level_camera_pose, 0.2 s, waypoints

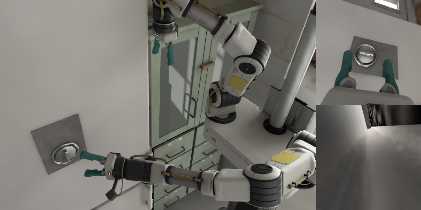R 22 434 774, 0 100 0, -56 0 83, 72. L -209 667 518, -99 0 12, 0 -100 2, 72. Camera 2010, 1 64 77, 100 -1 0
R506609444500600500444500583072 L448667380401500512500400502072

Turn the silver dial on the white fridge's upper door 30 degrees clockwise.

L447667380401500511500400500072
